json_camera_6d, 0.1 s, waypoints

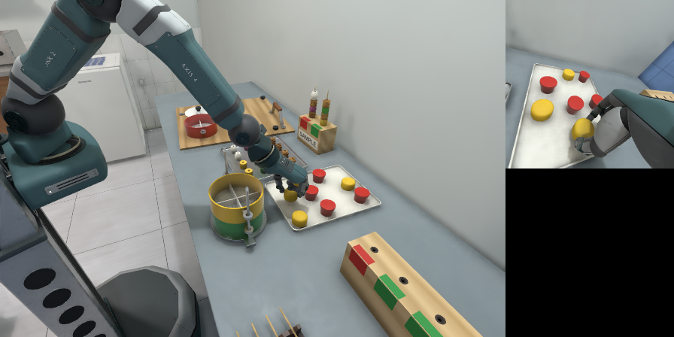R 107 64 733, 7 66 75, 93 22 -29, 21, tips 15 22 124, 15 72 125, 6 44 70. Base. Camera 1382, -2 -81 -58
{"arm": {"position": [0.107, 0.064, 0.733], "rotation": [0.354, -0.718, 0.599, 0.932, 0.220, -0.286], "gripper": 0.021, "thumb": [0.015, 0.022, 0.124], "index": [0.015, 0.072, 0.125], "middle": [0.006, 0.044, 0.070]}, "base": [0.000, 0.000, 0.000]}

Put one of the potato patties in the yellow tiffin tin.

{"arm": {"position": [0.085, 0.013, 0.691], "rotation": [0.354, -0.718, 0.600, 0.932, 0.220, -0.287], "gripper": 0.006, "thumb": [0.015, 0.025, 0.124], "index": [0.015, 0.068, 0.125], "middle": [0.006, 0.044, 0.070]}, "base": [0.000, 0.000, 0.000]}
